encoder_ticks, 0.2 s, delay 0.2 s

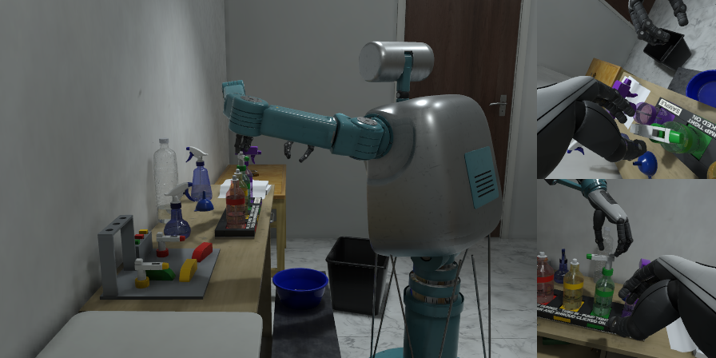R joints 66 26 -46 118 54 -60 47, 515 42 950, -4 64 -77, 82 47 34, 32, tips 15 24 124, 21 70 125, 4 71 125. L joints 123 50 -94 90 109 -62 -31, 611 214 991, 19 8 -98, -40 92 0, 38, tips 15 -20 125, 24 -73 126, 6 -73 125. Torso joints 169. Base. Camera -570 1292 1225, 68 -70 -21, -72 -70 -2
2803,2340,1529,3392,2666,1363,2578,32,15,24,124,21,70,125,4,71,125,3451,2618,976,3069,3289,1344,1691,38,15,-20,125,24,-73,126,6,-73,125,169,0,0,2048

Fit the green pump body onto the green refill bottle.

2804,2340,1529,3392,2666,1362,2579,32,15,23,124,21,70,125,4,71,125,3562,2567,857,3205,2956,1287,2469,39,15,-20,125,24,-73,126,6,-73,125,169,0,0,2048
